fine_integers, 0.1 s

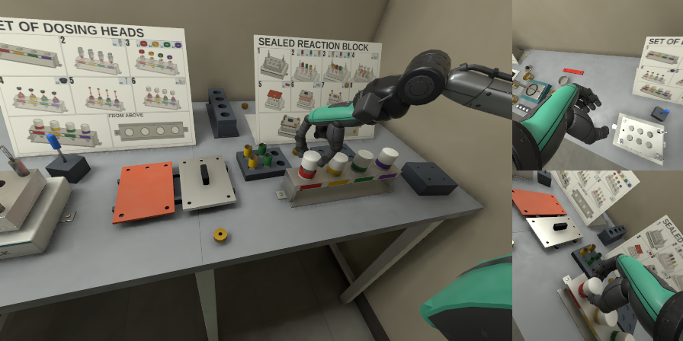R 448 -329 117, 1 0 -100, 95 30 1, 28, tips 15 25 124, 25 68 125, 7 68 125, -10 42 56, -22 41 51. L 616 380 336, -5 -36 -93, -84 -48 23, 44, tips 15 -17 124, 21 -76 125, 4 -76 125, -12 -76 122, -28 -78 110. Base. Head -26 30. Camera 182 -40 391, 64 -38 -67, -43 -90 10
44812,-32917,11686,18579,25259,42,2780,1453,2488,12392,2452,6772,12533,733,6763,12531,-1014,4245,5588,-2191,4135,5071,61589,38038,33571,24371,-13538,1885,4371,1497,-1733,12444,2115,-7611,12517,372,-7596,12524,-1245,-7631,12157,-2762,-7835,10959,0,0,0,-4524,5250

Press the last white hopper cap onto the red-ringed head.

44762,-32959,11041,18580,25253,40,1323,1982,6685,10445,2064,4624,11758,550,4586,11551,-1026,4266,5568,-2156,4134,5062,61599,38036,33564,24371,-13538,1884,4363,1486,-1653,12462,2112,-7615,12514,369,-7601,12520,-1243,-7648,12160,-2756,-7853,10957,1,-3,-1,-4519,5249
